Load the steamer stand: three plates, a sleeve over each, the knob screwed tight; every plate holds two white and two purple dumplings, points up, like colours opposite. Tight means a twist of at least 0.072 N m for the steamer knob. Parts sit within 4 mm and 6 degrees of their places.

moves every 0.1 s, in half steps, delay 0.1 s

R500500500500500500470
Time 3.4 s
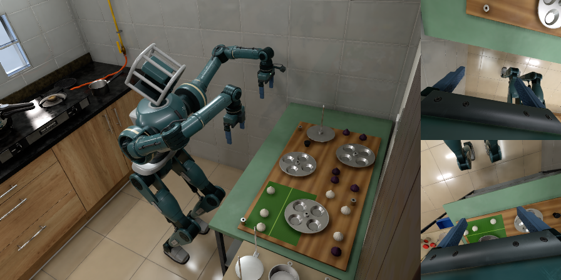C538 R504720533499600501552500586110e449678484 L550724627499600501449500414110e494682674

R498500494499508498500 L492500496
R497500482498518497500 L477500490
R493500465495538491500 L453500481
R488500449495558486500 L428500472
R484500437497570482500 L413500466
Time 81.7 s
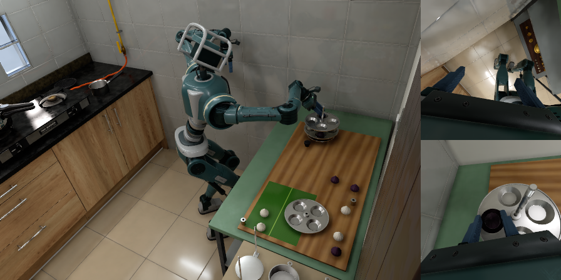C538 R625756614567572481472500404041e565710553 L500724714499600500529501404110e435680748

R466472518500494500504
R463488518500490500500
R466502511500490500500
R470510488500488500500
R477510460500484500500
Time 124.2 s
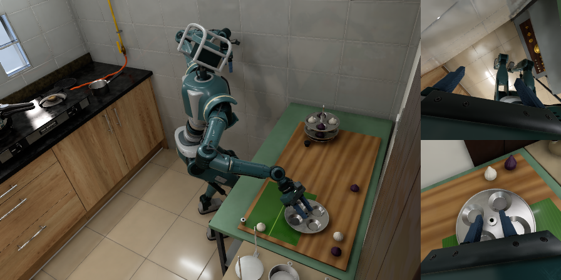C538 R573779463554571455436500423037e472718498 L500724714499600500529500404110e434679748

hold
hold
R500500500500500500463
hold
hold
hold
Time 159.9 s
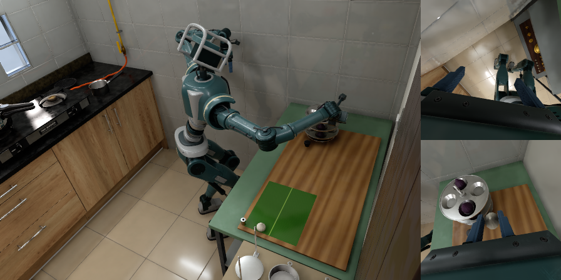C538 R627735573530571564590501456031e541711514 L500724714499600500529501404110e434680748

R520484595500472500500
R516492573500480500500
R510500545502488499500
R505502519
hold
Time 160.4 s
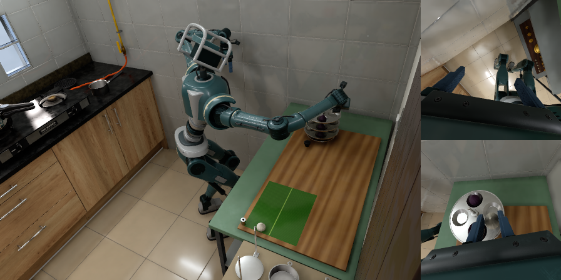C538 R631734590519570569596501472031e551709525 L500724714499600500529501404110e434680748

R500500500
R500500500
R500500503
R505502516
R510504533
R513512543498500501500
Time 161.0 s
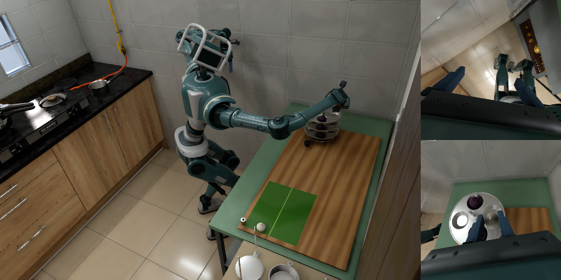C538 R632734594519570569596501472031e553709528 L500724714499600500529501404110e434680748

R513522543
R508536527
R502546509
R500542500
R500530500
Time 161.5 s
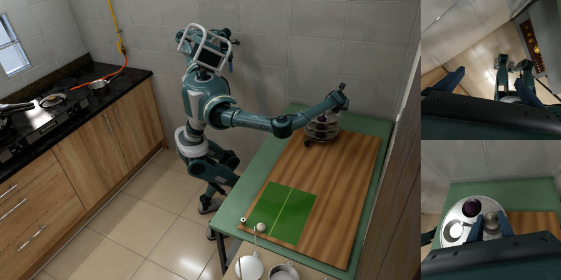C538 R634744600519571568596501472031e556713531 L500724714499600500529501404110e434680748

R500516500
R499504498500500500511
hold
R500498500
hold
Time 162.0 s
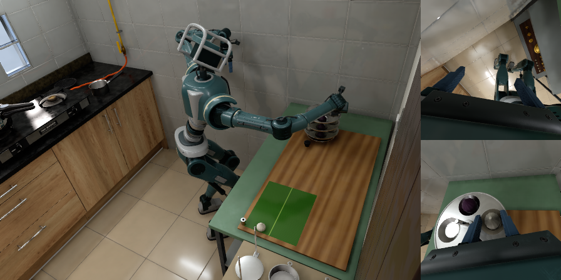C538 R634746600519570568596501472042e555714530 L500724714499600500529500404110e434680748

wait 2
R498484491500502500500
R494470479500506500500
R487462454500518500500
R482464428500534500504
R478476406500546500500e429486424
